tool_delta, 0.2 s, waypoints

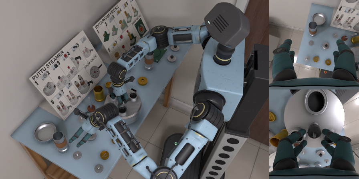R -80 1136 825, 0 100 0, 55 0 -84, 41, tips 18 -29 131, 19 29 131, -19 28 131, -19 -28 131. L -224 1011 577, -55 82 17, 30 0 95, 112, tips 19 66 131, 19 -66 131, -19 -66 131, -19 66 131. Base. Camera 2022, 0 79 62, 100 0 0

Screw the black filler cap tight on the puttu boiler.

R503513500500500422499i500500500m500500500r500500500 L500500500t500500500i500500500m500500500r500500500 B500500500
